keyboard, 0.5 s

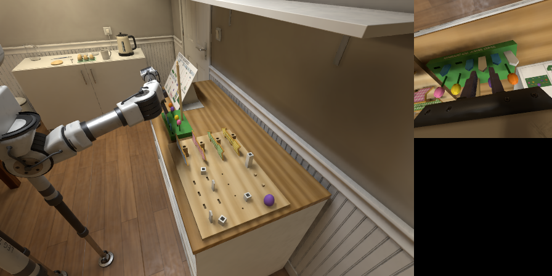R -235 577 987, 25 97 9, -37 1 93, 27. Base. Camera 1498, 0 62 78, 100 -1 0

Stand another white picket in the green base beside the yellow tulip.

> d27 r69 s53
